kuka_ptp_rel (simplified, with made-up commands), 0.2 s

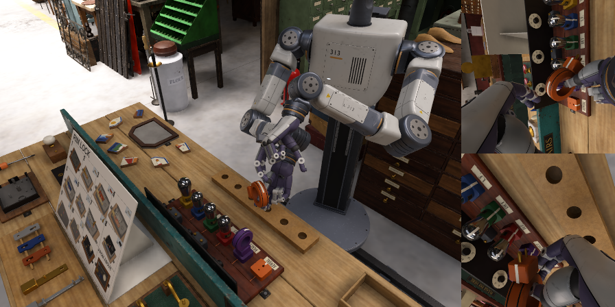R joints 39 11 -45 97 -5 -78 -132, 684 -69 127, 100 -1 6, 6 -1 -100, 6, tips 15 36 124, 24 58 125, 6 57 125, -10 42 56, -22 41 51. L joints 73 4 -56 84 25 -92 -14, 662 -15 238, 48 50 -72, -59 79 16, 85, tips 15 3 124, 24 -97 125, 7 -97 126, -10 -40 66, -21 -39 59. Torso joints 706. Base. Camera 1260 206 794, -67 -42 -61, -49 87 -6

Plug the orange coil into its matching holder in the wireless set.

R: PTP_REL {A1 2.60, A2 -3.09, A3 -3.36, A4 -4.85, A5 -4.25, A6 -6.66, A7 0.83}
R: GRIP(0.0)
L: PTP_REL {A1 -0.44, A2 -2.44, A3 4.38, A4 -5.98, A5 -0.56, A6 -0.73, A7 8.67}
